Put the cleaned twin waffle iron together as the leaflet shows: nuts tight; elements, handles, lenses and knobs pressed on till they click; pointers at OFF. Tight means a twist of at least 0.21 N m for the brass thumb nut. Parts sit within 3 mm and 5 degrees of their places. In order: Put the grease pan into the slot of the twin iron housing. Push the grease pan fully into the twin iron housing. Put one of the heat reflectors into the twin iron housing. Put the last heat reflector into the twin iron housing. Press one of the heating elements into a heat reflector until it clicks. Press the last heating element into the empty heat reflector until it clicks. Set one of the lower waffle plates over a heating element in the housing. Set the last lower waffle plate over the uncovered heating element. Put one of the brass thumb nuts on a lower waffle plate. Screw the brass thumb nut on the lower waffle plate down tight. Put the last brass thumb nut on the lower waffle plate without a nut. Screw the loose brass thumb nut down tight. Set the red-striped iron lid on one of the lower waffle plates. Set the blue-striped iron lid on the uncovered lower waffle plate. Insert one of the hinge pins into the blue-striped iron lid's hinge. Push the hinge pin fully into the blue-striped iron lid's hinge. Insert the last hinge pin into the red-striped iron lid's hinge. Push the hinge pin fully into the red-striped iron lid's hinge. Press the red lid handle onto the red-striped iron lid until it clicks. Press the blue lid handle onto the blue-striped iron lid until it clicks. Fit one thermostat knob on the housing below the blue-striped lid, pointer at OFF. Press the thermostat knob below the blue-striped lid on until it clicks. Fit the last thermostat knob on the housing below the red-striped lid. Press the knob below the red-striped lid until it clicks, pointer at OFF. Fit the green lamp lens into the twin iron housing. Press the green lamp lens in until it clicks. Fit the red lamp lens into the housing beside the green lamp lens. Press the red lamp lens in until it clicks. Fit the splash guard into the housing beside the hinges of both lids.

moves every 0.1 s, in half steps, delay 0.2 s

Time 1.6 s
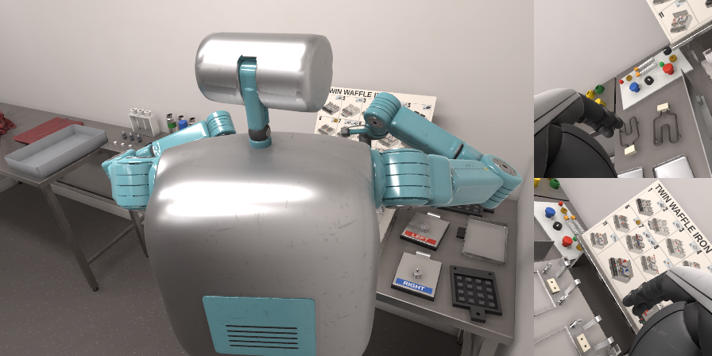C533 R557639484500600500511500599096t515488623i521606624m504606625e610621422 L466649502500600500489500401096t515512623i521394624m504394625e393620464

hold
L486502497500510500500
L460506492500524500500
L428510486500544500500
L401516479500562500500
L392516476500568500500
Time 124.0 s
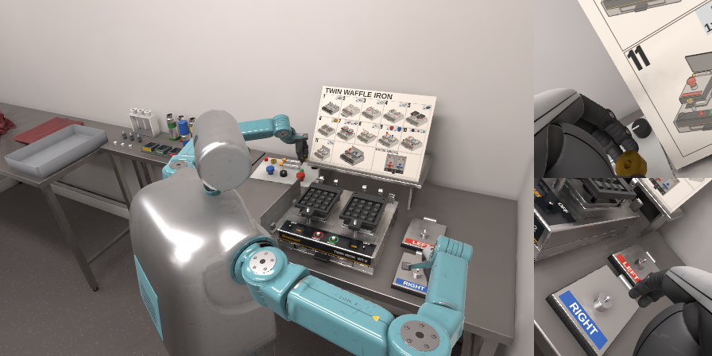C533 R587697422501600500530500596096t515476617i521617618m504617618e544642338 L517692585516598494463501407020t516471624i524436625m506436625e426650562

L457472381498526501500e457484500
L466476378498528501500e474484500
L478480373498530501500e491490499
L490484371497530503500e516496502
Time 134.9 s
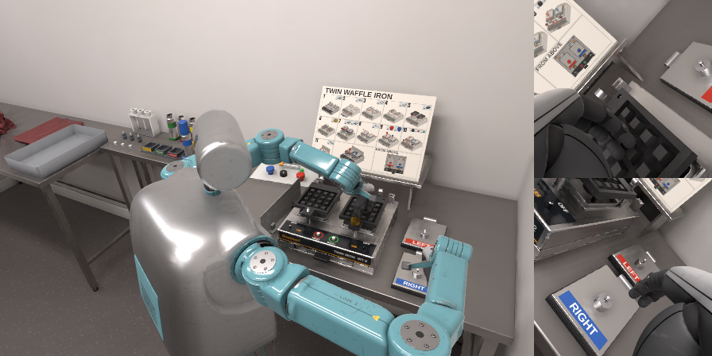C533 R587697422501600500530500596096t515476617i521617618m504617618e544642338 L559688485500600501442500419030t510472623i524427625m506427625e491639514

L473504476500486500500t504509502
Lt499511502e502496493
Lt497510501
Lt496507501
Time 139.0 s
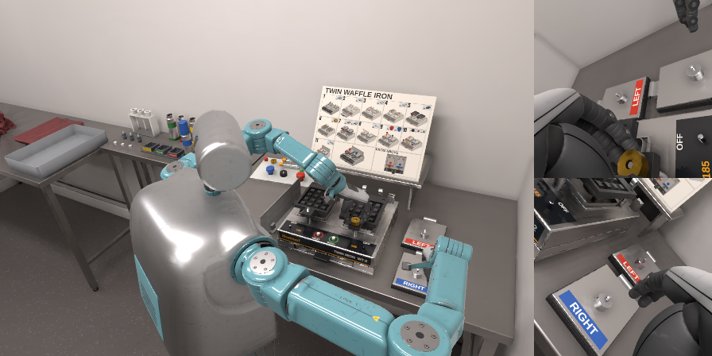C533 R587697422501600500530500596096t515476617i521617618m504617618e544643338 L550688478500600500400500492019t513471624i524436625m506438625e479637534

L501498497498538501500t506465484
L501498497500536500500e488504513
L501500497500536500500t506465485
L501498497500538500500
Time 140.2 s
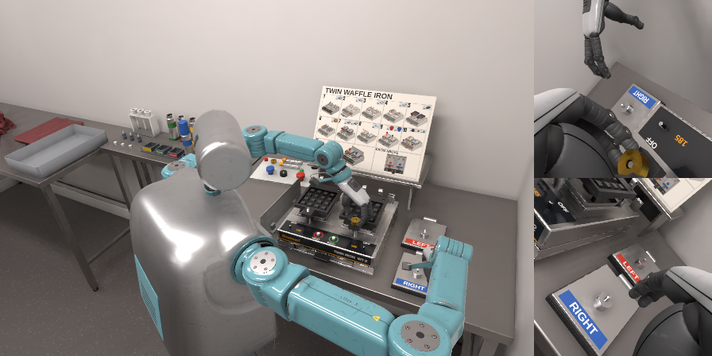C533 R587697422501600500530500596096t515476617i521617618m504617618e544642338 L551688478501600500427500569018t514471624i524437625m506438625e476645538

L499498496499538503500t505468487i497515495m499514494
L499500496501538502500t504469487i497514495m498513494e517504478
L497500497500538500500
L497500497500538500500t502470488m499512495
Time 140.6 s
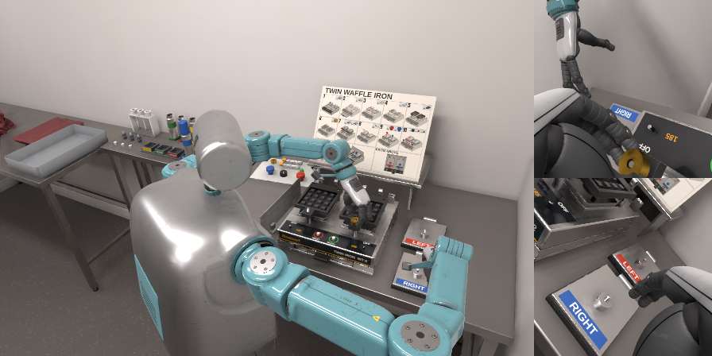C533 R587697422501600500530500596096t515476617i521617618m504617618e544642338 L551688478500600500449500586018t515471624i524436625m507439625e479648534

L497500497501538502500i498515495
L497500497501540502500t502468486i498517494m501512494
L497500497501540502500t501467486
L497500497501530502500m500512494
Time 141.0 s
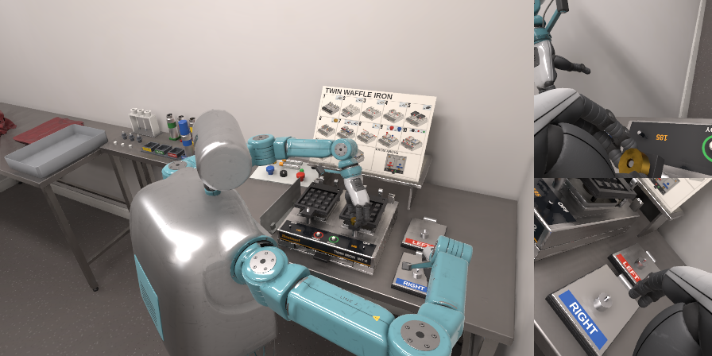C533 R587697422501600500530500596096t515476617i521617618m504617618e544642338 L551688478501600500475500597018t517471624i523436625m506440625e483649528

Lt499467486
Li498518494
hold
Lt498468487i498517494m499511495
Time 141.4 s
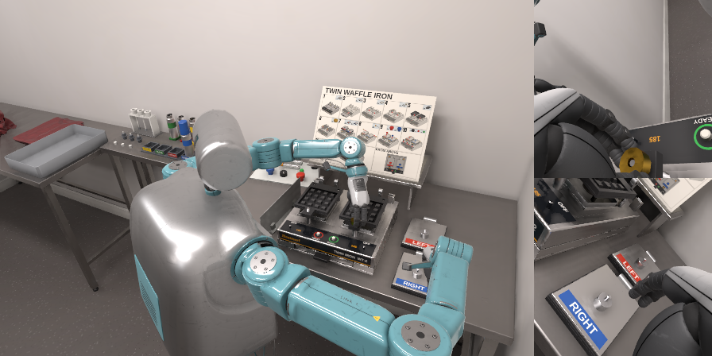C533 R587697422500600500530500596096t515476617i521617618m504617618e544642338 L551688478501600500491500600018t518471624i523435625m506440625e486649525

Lt499484496i499508498m500505498
L500500500t500501500i499500500m501500500
Li500499500m501499500
L500502500t500501500i500499500m500498500
L500502500501492502500t499501500i500498500m500498500
L498500501500476500500t500503500i500497500m500497500
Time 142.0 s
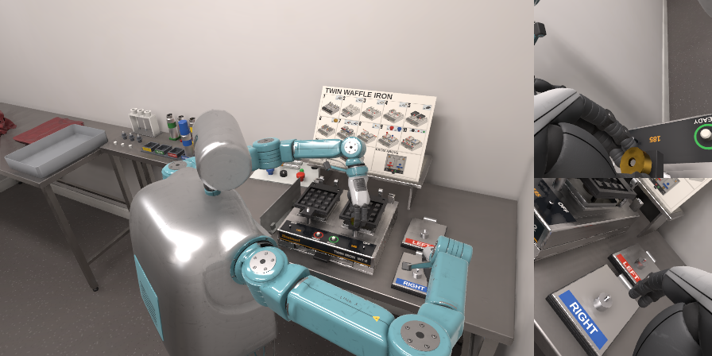C533 R587697422501600500530500596096t515476617i521617618m504617618e544642338 L551688478500600500491500600022t519473624i523434626m507439625e486649524

L498500501500456500500t498508500i500491500m500489500e474496543
L498500501500436500500t497508499i500494499
L498500501500420500500t497505500i501497500
L498498501498412501500t498501500
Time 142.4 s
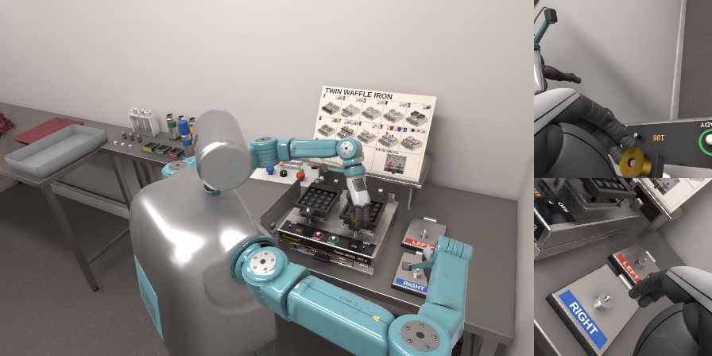C533 R587697422500600500530500596096t515476617i521617618m504617618e544642338 L551688478500600501468499595033t518478625i523428626m507432625e481648532

L499498498498410501500e473456530
L499498498498412501500t500499500
L499500498498412501500t500499500
L499500498500410500500
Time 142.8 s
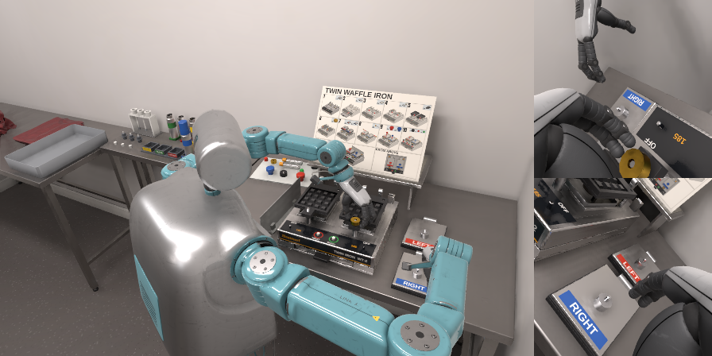C533 R587697422500600500530500596096t515476617i521617618m504617618e544643338 L551688478500600501417499556039t515481624i524427626m507427625e476640538

L499498498500408500500
L500498500499408498500e532478455
L500498500499408498500
L500498500500408500500e539482435
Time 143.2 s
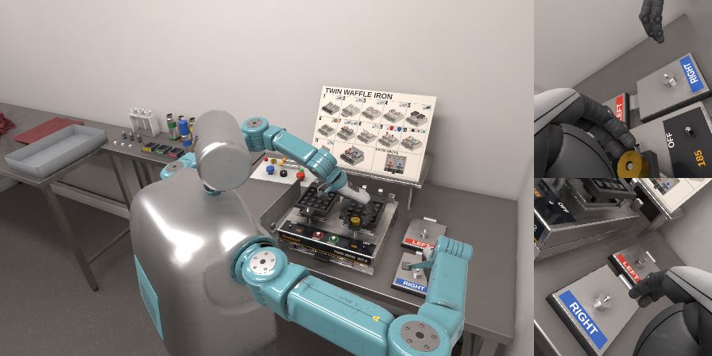C533 R587697422501600500530500596096t515476617i521617618m504617618e544642338 L551688478499600500400499493038t515480624i524427626m507427625e480634532

L500500500500410500500
L499500498500418500500e536512434
L497500499500432500500
L497500499500452500500
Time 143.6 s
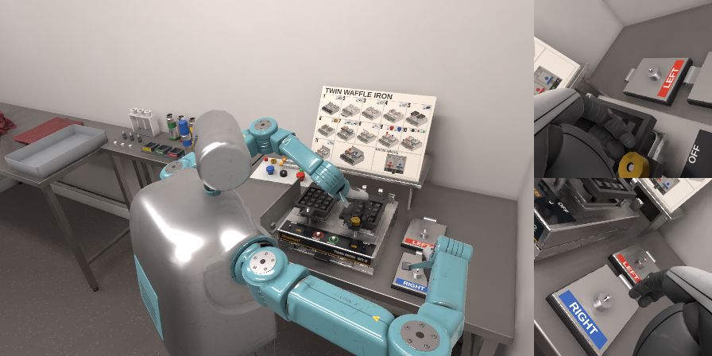C533 R587697422501600500530500596096t515476617i521617618m504617618e544642338 L551688478500600500426500433038t515480624i524427626m507427625e488633518

L499500498500472500500t500494500i500507500m500505500
L500502500t500489500i500512500m500511500
Lt500488500i500512500m500511500
L500502500t500496500i500507500m500505500
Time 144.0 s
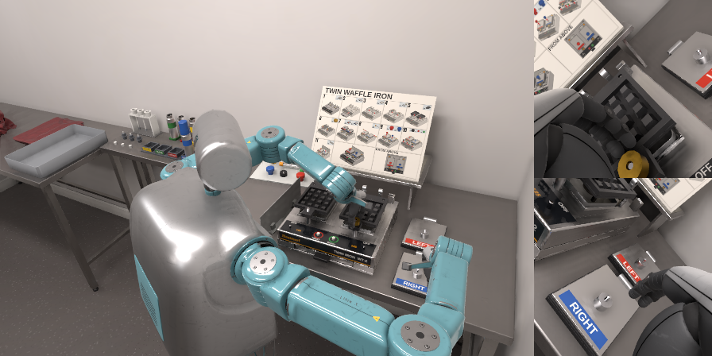C533 R587697422501600500530500596096t515476617i521617618m504617618e544642338 L550688477500600500450500413033t515477624i524430626m507429625e491635512

Li499503499m499500500
Lt502478493i497512496m499509496
Lt504461482i496521491m499518491
L500502500500508500500t506454475i496526489m499521489
L500500500500522500500t506457477
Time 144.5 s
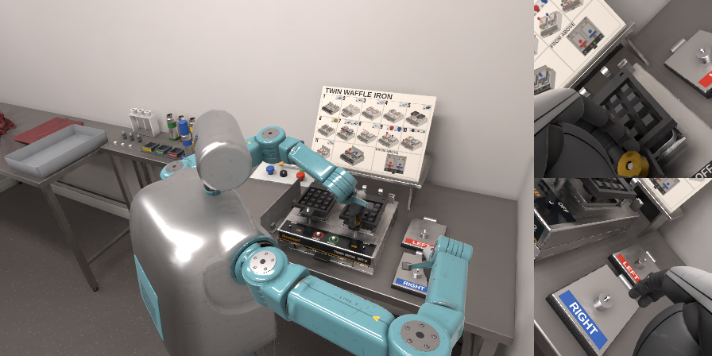C533 R587697422501600500530500596096t515476617i521617618m504617618e544642338 L550688478500600500450500414020t515471624i524436626m506436625e491635512

L500500500500534500500
L501500504500538500500t506461481i492519492m501520491
L501500504500538500500t504466484i491516493m502517492
L501500504500538500500t502471487i492514494m502514494
